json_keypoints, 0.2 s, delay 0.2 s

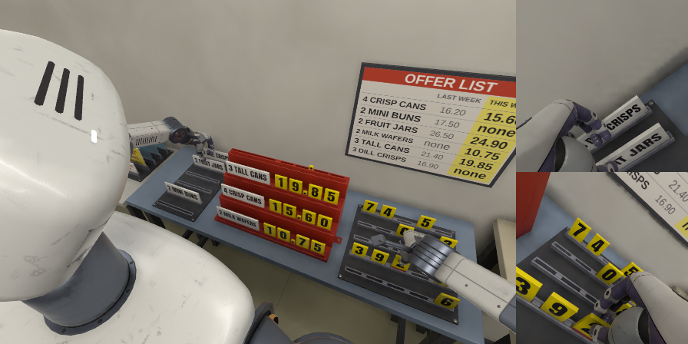R 522 -350 868, 3 0 -100, 100 -1 3, 2, tips 15 38 124, 23 55 126, 7 56 125, -10 40 62, -21 40 56. L 691 413 887, 4 0 -100, -100 1 -4, 26, tips 15 -26 124, 23 -67 126, 7 -67 125, -10 -40 66, -21 -39 59. Base. Camera 25 -206 1571, 64 37 -67, 44 -90 -8
{"right": {"points": [518.1, -350.2, 987.7, 510.9, -350.2, 867.3, 533.4, -350.4, 868.1], "thumb": [14.7, 38.0, 124.4], "index": [23.3, 55.4, 125.8], "middle": [6.6, 55.6, 125.3], "ring": [-9.6, 40.1, 61.9], "little": [-20.9, 39.8, 55.7]}, "left": {"points": [687.2, 413.4, 1006.6, 668.5, 413.3, 885.8, 714.4, 413.0, 887.4], "thumb": [15.1, -26.3, 124.4], "index": [23.4, -67.3, 125.6], "middle": [6.9, -67.2, 124.8], "ring": [-9.8, -40.1, 66.1], "little": [-21.1, -39.4, 59.5]}, "base": [0.0, 0.0, 0.000]}

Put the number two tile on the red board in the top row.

{"right": {"points": [519.0, -341.0, 1046.9, 512.8, -340.9, 926.6, 533.2, -341.1, 927.3], "thumb": [15.6, 44.9, 122.1], "index": [22.7, 52.4, 124.8], "middle": [6.3, 53.3, 124.0], "ring": [-9.6, 40.6, 60.1], "little": [-20.8, 40.4, 54.7]}, "left": {"points": [686.8, 413.3, 1006.8, 668.0, 413.3, 886.1, 714.2, 412.9, 887.7], "thumb": [15.0, -25.8, 124.4], "index": [23.6, -67.5, 125.6], "middle": [7.0, -68.1, 124.8], "ring": [-9.9, -40.0, 65.9], "little": [-20.9, -39.5, 59.5]}}
